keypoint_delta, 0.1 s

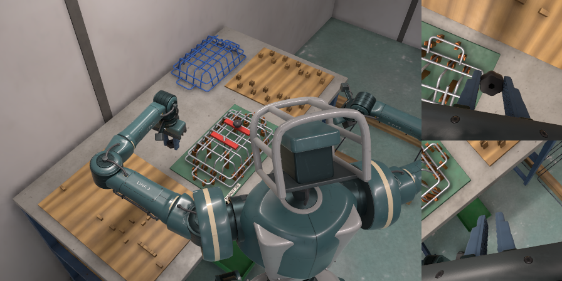R 402 1106 1006, -22 87 45, 90 0 43, 14. L -170 1127 933, -1 100 0, -89 0 46, 32. Base. Camera 1290, -2 77 64, 100 3 0

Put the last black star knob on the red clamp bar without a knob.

R500500500 L549500517530500483475500519
